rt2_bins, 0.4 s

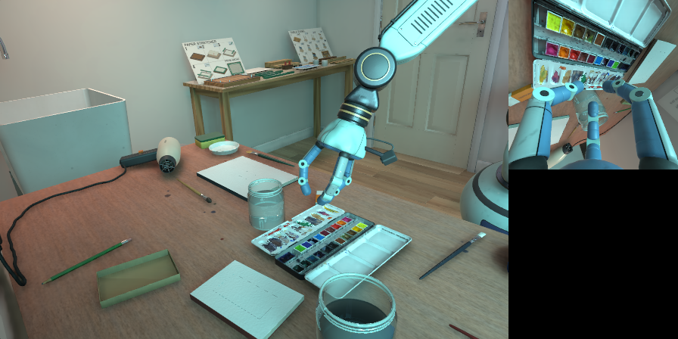R 480 -236 83, 46 -12 -88, 87 -13 48, 34, tips 0 -25 147, 22 12 147, -21 12 147. Base. Camera 964 163 409, -58 -71 -39, -76 65 -7

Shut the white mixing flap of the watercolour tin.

0 120 113 130 175 123 54 194 128 128 128 128 128 128 128 128 128 128 128 128
